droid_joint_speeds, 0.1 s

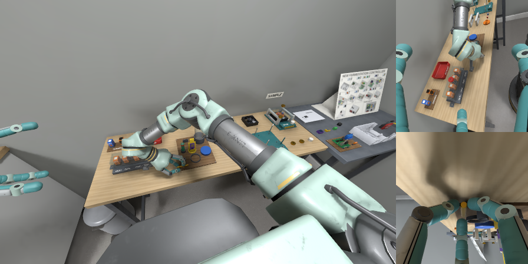R joints 93 -10 -127 75 -115 111 -100, 454 -39 20, -5 -59 -81, 83 -48 30, 23, tips 0 -13 149, 16 9 147, -23 13 147. L joints 14 66 21 123 -84 89 -139, 377 278 323, 33 -85 -42, -91 -41 9, 142, tips 0 82 147, 71 -41 147, -71 -41 147. Torso joints 394. Base. Camera 102 -22 582, 68 -23 -70, -31 -95 0

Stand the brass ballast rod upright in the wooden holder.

[0.03, 0.00, 0.01, 0.00, 0.01, 0.01, -0.02, 0.82, 0.000, -0.028, -0.008, 0.000, 0.000, 0.000, 0.000, 0.000, 0.000, -0.01, 0.00, 0.01, 0.00, 0.00, 0.01, -0.01, 0.00, 0.000, 0.000, 0.000, 0.000, 0.000, 0.000, 0.000, 0.000, 0.000, 0.000, 0.000, 0.000, 0.00]
